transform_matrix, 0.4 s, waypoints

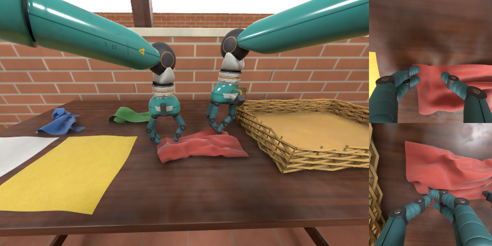R 560 -118 47, -1 4 -100, -23 97 5, 0, tips 0 -6 143, 12 6 145, -12 6 146. L 538 59 18, 0 1 -100, 7 -100 -1, 42, tips 0 30 145, 12 -29 147, -12 -29 147. Base. Head 0 29. Camera 199 0 260, 88 0 -48, 0 -100 0
right matrix: -0.974 -0.227 -0.012 0.560 -0.228 0.973 0.044 -0.118 0.001 0.045 -0.999 0.047; gripper: 0.000; thumb: 0.000 -0.006 0.143; index: 0.012 0.006 0.145; middle: -0.012 0.006 0.146
left matrix: 0.998 0.066 0.003 0.538 0.066 -0.998 0.007 0.059 0.004 -0.007 -1.000 0.018; gripper: 0.042; thumb: 0.000 0.030 0.145; index: 0.012 -0.029 0.147; middle: -0.012 -0.029 0.147
base: 0.000 0.000 0.000
head: 0.001 0.500

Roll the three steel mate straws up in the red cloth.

right matrix: -0.974 -0.227 -0.012 0.560 -0.228 0.973 0.044 -0.118 0.002 0.045 -0.999 0.046; thumb: 0.000 0.002 0.139; index: 0.012 -0.001 0.142; middle: -0.012 -0.002 0.143
left matrix: 0.998 0.066 0.003 0.539 0.066 -0.998 0.008 0.060 0.004 -0.007 -1.000 0.012; gripper: 0.043
